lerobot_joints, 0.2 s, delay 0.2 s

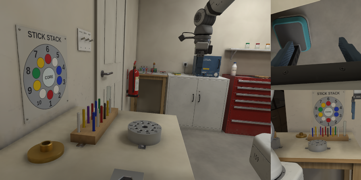R joints 54 10 112 0 58 -52, 318 -355 233, 0 0 -100, -3 -100 0, 92. Torso joints 502. Camera 398 442 283, 25 -95 -20, -96 -26 5
{"j1.pos": 54.0, "j2.pos": 9.7, "j3.pos": 112.1, "j4.pos": -0.1, "j5.pos": 58.2, "j6.pos": -52.3, "grip.pos": 83, "t1.pos": 501.6}

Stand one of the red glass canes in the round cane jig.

{"j1.pos": 43.9, "j2.pos": 11.3, "j3.pos": 112.1, "j4.pos": -0.2, "j5.pos": 56.6, "j6.pos": -35.2, "grip.pos": 31, "t1.pos": 501.6}
